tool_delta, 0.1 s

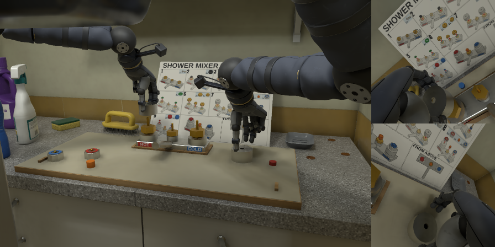R 153 266 792, 0 100 -1, 55 1 84, 72, tips 15 3 124, 24 91 125, 7 90 125, -10 40 66, -22 39 59. L -120 187 928, 0 100 0, -30 0 -95, 52, tips 15 -13 124, 24 -80 125, 6 -80 126, -10 -42 57, -22 -42 51. Camera 335, 0 26 97, 100 1 0

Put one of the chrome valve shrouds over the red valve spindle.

R500500500500500500501t499500500i500500501m500500500r500500500l500500500 L500500502500500500485t501489499i500505500m500505499r500500500l500500500
